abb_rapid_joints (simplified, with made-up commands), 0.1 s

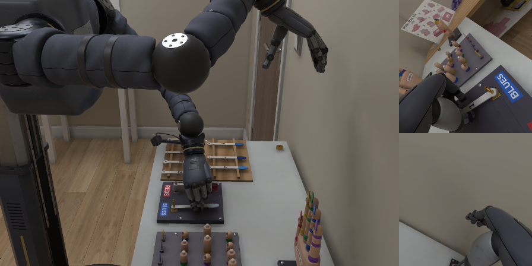R joints 93 21 -70 90 -122 95 -119, 607 -50 426, 0 0 -100, 100 0 0, 96, tips 15 -12 123, 21 106 124, 4 106 125, -13 107 122, -28 104 102. L joints 37 27 -77 102 46 -44 -19, 386 -53 24, 15 -8 -99, -7 99 -9, 2, tips 15 -34 125, 16 -59 126, 7 -43 72, -9 -41 63, -22 -39 57. Torso joints 770. Camera 449 -951 699, -5 89 -45, 100 6 0
T_ROB_R: MoveAbsJ [92.8,21.5,-69.7,89.9,-121.7,95.3,-118.8], v10, fine, tool0;
T_ROB_R: g_MoveTo 96.0;
T_ROB_R: Set_thumb [15.0,-12.0,123.1];
T_ROB_R: Set_index [21.1,105.6,124.2];
T_ROB_R: Set_middle [4.0,106.3,125.3];
T_ROB_R: Set_ring [-12.5,106.7,121.6];
T_ROB_R: Set_little [-28.1,104.3,102.2];
T_ROB_L: MoveAbsJ [36.7,26.6,-77.3,102.1,46.2,-44.0,-18.8], v10, fine, tool0;
T_ROB_L: g_MoveTo 2.1;
T_ROB_L: Set_thumb [14.9,-33.9,124.6];
T_ROB_L: Set_index [15.6,-58.6,126.3];
T_ROB_L: Set_middle [6.5,-43.3,71.8];
T_ROB_L: Set_ring [-9.4,-40.6,63.5];
T_ROB_L: Set_little [-21.7,-39.2,57.3];
Set_torso [770.3];

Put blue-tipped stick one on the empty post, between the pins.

T_ROB_L: MoveAbsJ [36.7,26.7,-77.3,101.9,46.6,-43.7,-19.0], v10, fine, tool0;
T_ROB_L: g_MoveTo 5.9;
T_ROB_L: Set_thumb [15.0,-30.4,124.6];
T_ROB_L: Set_index [15.7,-61.0,126.2];
T_ROB_L: Set_middle [6.5,-43.3,71.7];
T_ROB_L: Set_ring [-9.5,-40.6,63.9];
T_ROB_L: Set_little [-21.5,-39.2,57.2];
